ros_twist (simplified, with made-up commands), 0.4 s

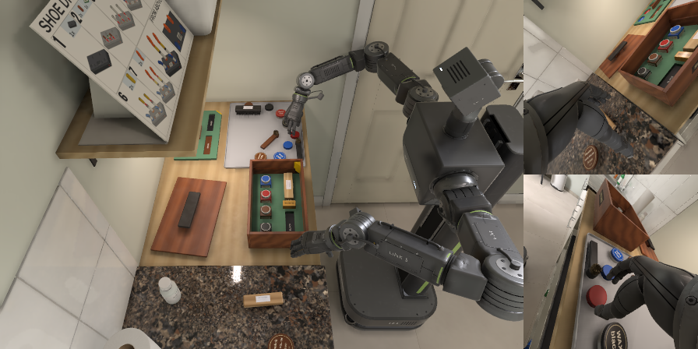R 480 -355 45, 3 5 -100, 46 88 6, 48, tips 13 9 105, 20 70 105, 5 70 105, -8 34 56, -18 33 50. L 469 283 191, 0 0 -100, -97 25 0, 81, tips 13 10 103, 18 -89 104, 3 -90 105, -11 -90 102, -24 -88 86. Base. Camera 576 732 1088, 3 -63 -78, -100 -1 -3

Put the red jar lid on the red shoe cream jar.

right_twist: {linear: {x: 0.001, y: 0.002, z: 0.000}, angular: {x: 0.00, y: 0.00, z: 0.00}}
right_gripper: {position: 0.049}
right_thumb: {thumb_x: 0.000, thumb_y: 0.000, thumb_z: 0.000}
right_index: {index_x: 0.000, index_y: 0.000, index_z: 0.000}
right_middle: {middle_x: 0.000, middle_y: 0.000, middle_z: 0.000}
right_ring: {ring_x: 0.000, ring_y: 0.000, ring_z: 0.000}
right_little: {little_x: 0.000, little_y: 0.000, little_z: 0.000}
left_twist: {linear: {x: -0.001, y: 0.000, z: 0.000}, angular: {x: 0.00, y: 0.00, z: 0.00}}
left_gripper: {position: 0.081}
left_thumb: {thumb_x: 0.000, thumb_y: 0.000, thumb_z: 0.000}
left_index: {index_x: 0.000, index_y: 0.000, index_z: 0.000}
left_middle: {middle_x: 0.000, middle_y: 0.000, middle_z: 0.000}
left_ring: {ring_x: 0.000, ring_y: 0.000, ring_z: 0.000}
left_little: {little_x: 0.000, little_y: 0.000, little_z: 0.000}
cmd_vel: {linear: {x: 0.000, y: 0.000}, angular: {z: 0.000}}
